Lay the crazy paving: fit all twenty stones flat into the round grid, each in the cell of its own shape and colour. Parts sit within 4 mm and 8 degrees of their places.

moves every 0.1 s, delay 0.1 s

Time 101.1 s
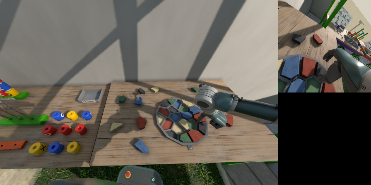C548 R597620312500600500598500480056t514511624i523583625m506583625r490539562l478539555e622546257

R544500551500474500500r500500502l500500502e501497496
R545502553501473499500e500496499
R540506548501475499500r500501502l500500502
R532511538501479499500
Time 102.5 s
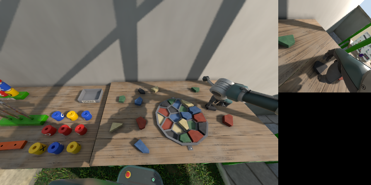C548 R622625340500600500596500529057t515511624i524583625m506583625r490540566l479540559e621547258

R500510500t501506500i500497500m500497500
R500509500t500502500m500498500
R499507499t500505500i500497500m500497500
R499504499t501512499i499493500m500493499r500500497l500500498
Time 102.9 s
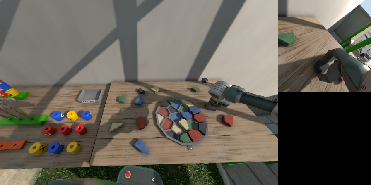C548 R622629340500600500596500529050t515515624i524580625m506580625r490540566l479540559e621548259

R499503499t500504500i500496500m500495500r499500500l500499500
Rt500498500i500495500m500495500r500500501
Rt500504500i500498500m500498500l500500501
Rt501518496i499492499m500493498r500500498l500501498
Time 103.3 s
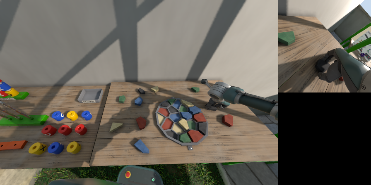C548 R622630340500600500596500529042t515518625i524574625m506576625r490540566l479539559e621549259

R498500499t502530491i499488497m500489496r500500497l501500497
Rt502531491i499486497m500487496l501500497
Rt502531490i499484496m500484495r500500497l501500498
Rt502530491r500500497l500500498
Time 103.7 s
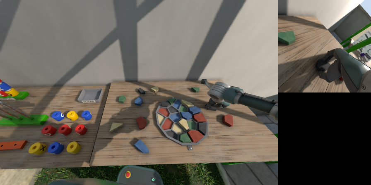C548 R622630340500600500596500529038t515522624i524573625m507576625r490540562l479539556e621549260

R499497499t502528492i498485497m499485496l500500498
R499492499t503527492i498487497m499486496r500500497l500500498
R499485500t503525493i498488498m499488497l500501498
R498479500t502522494i499490498m499489497r500501497l500501498
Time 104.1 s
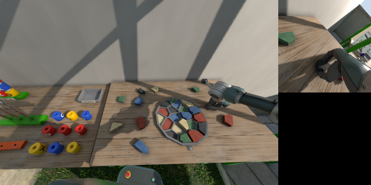C548 R622628340500600500596500529038t515521624i524573625m506575625r491540559l479540553e621548259

R493475499501499499500t502520495m500490497l500501498
R485475498501498499500t502519496i499491498m500490498
R471479497500495500500r499501499l500501499
R456486495500493500500t502519496
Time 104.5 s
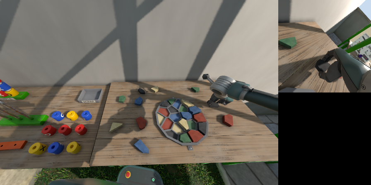C548 R616618340500600501595499533038t515521624i524573625m506575625r490541557l478541551e621546257

R445492494500492500500r499501499e495494511
R439496494500491500500t502519496m499491498r500502499e492494518
R437499494499490500500e490496523
R436501494499490500500e488496526
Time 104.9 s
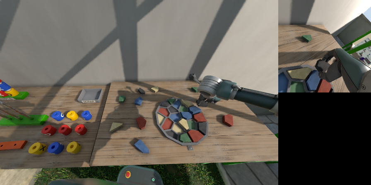C548 R592617337501600501590499544038t516521625i523573625m506575625r490543556l478541551e618544264

R437501494500490500500e484496530
R437503493500490500500e481497532
R443506494500491501500e481500530
R451509495500492501500e480503528
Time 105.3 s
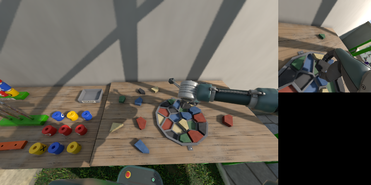C548 R564619335500600501582499558038t516521625i523573625m506575625r490543556l478541551e611542277

R465509496500494500500
R479508497t501518496i500492499
R490504499500499501500
hold
